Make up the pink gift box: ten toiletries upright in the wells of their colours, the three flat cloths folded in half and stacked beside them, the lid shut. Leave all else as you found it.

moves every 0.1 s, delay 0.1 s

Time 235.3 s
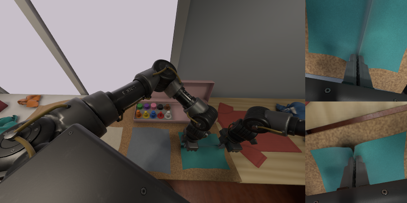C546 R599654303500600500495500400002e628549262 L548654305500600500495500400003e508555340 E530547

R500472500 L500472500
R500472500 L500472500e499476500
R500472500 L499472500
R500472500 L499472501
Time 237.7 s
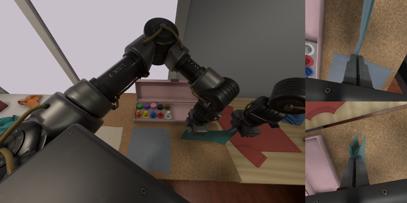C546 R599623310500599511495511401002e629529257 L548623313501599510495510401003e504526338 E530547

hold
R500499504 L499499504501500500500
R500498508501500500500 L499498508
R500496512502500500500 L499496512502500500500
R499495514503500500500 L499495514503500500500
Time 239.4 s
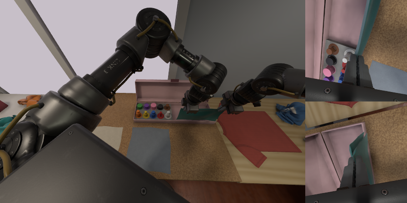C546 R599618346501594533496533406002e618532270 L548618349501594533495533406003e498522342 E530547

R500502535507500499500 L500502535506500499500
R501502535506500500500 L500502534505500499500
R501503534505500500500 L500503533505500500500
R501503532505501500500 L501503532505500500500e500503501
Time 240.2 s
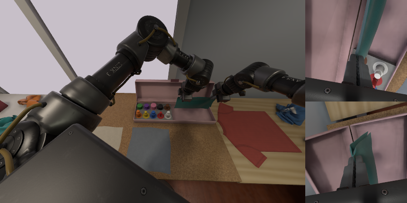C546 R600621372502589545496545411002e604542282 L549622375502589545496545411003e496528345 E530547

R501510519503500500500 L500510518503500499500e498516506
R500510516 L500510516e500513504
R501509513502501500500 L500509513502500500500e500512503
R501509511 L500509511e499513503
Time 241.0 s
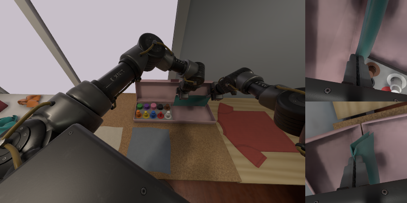C546 R600629383502587549496549413002e593552288 L550629386502587549496549413003e496539348 E530547

R500502502 L500502502
R500501501501500500500
hold
hold
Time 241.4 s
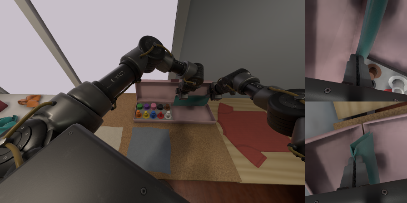C546 R600630384502587550496550414002e593553289 L550630387502587549496549413003e496540348 E530547

hold
hold
hold
hold
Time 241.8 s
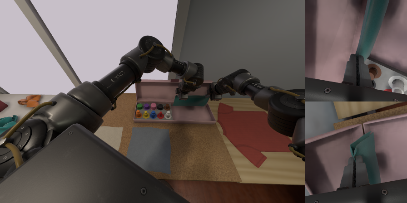C546 R600630384502587550496550414002e593553289 L550630387502587549496549413003e496540348 E530547

hold
hold
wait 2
R500502499 L500503499
R500506498 L500506498
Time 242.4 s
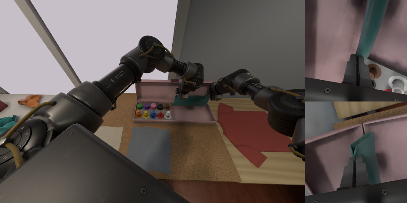C546 R600630384502587550496550414002e593553289 L550630387502587549496549413003e496540348 E530547

R500509496 L500509497
R500511495 L500510495
R500511494 L500511493501500500500
R500511492 L499510491
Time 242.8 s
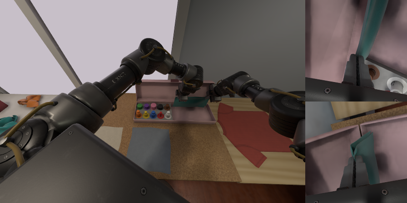C546 R600634383502587550496550414002e595555288 L550634385502587549496550413003e497542348 E530547

R500510490501500500500 L499510491501500500500
R500509489 L499510490
R501509489 L500510490501500500500
R500509490501500500500 L500509490
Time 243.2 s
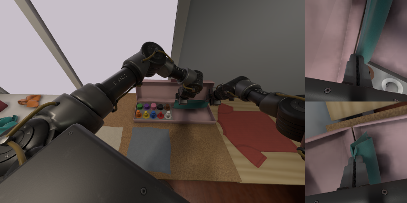C546 R600638379502586551496551414002e601555285 L549638381502586551496551414003e497545348 E530547

R500510490 L499509490501500500500
R499509490501500500500 L499509490
R500509490 L499510489501500500500
R500509490501500500500 L500509489
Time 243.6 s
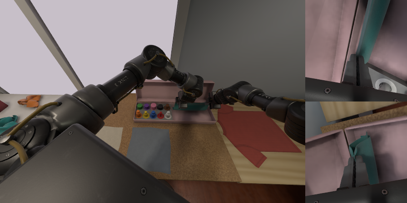C546 R600642375503586552496552415002e605556282 L549642377502586552496552414003e499548347 E530547

R500509490 L500509490
R500509490501500500500 L500509490501500500500
R500509490 L499510490
R500510490 L499509490
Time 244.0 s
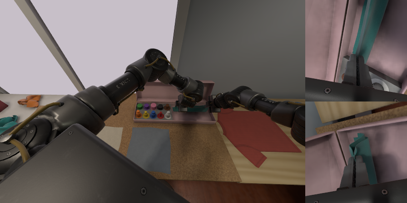C546 R600646371503585553496553415002e609558279 L549646373503585553496553415003e500551346 E530547

R499510490501500500500 L499509490e506504497
R500510490 L499509490
R500509490 L500509489
R500508490 L500509490501500500500
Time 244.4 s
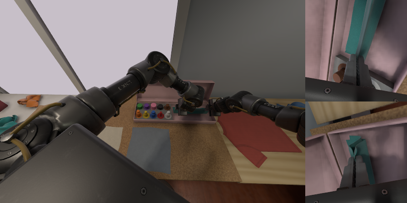C546 R600649367502584553496553416002e612559277 L549649369503585553496553415003e502552345 E530547

R500509489 L499510490
R500510490 L499510490
R500510490501500500500 L500509490
R500510490 L500509490
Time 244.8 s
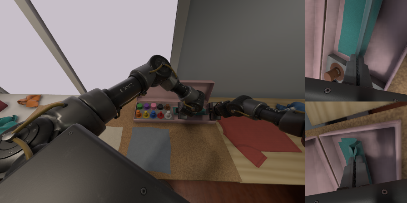C546 R599653363502584554496554416002e615561275 L549653365503584554496554416003e504555343 E530547

R500509490 L499509490
R499508491 L499508491501500501500
R500506493 L499506493
R500505494 L500505494
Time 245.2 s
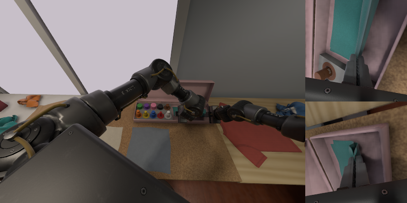C546 R599657359502584554496554416002e617563273 L548656361502584554496554416003e505558342 E530547

R500504495 L500504494
R500503495 L500504495
hold
hold
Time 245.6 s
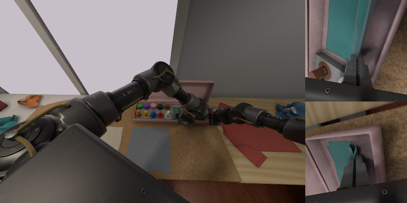C546 R599658357502584554496554416002e618564272 L548658359502584554496554416003e506560341 E530547

L499499500
hold
hold
L500500500
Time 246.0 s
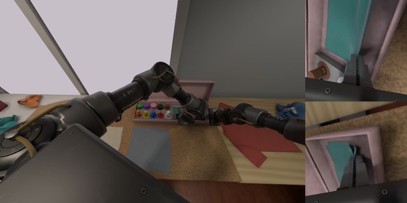C546 R599658357502584554496554416002e618564272 L548658359502584554496554416003e506560341 E530547

R500500500500500500510 L500500500500500500509
R500500500500500500509
hold
hold
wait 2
